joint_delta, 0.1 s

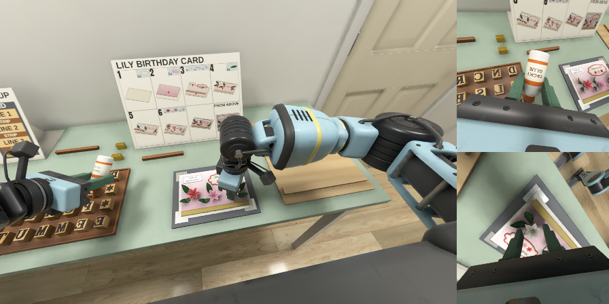R joints 105 27 -87 110 -103 91 23, 438 -74 29, 0 0 -100, -86 50 0, 40. L joints 96 78 -79 136 46 -46 47, 487 261 110, 67 -33 -66, -43 -90 1, 33. Torso joints 386. Base. Head -10 49. Camera 199 -14 479, 64 -12 -76, -18 -98 0

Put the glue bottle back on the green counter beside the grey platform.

R499500500500499500504506 L500500500500500500500491 B500500500 E501500
